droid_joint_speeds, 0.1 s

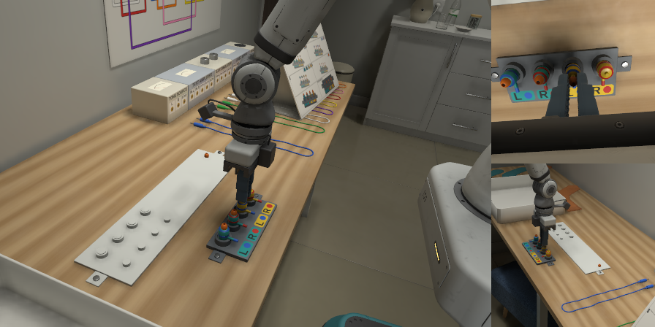R joints -8 34 121 -1 26 13, 501 59 60, 0 0 -100, -8 -100 0, 9. Torso joints 439. Base. Camera 375 597 464, 20 -83 -52, -95 -29 10

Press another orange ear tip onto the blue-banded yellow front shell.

[0.00, 0.05, 0.00, 0.00, -0.05, -0.01, 0.93, 0.000, 0.000, 0.000, 0.00]
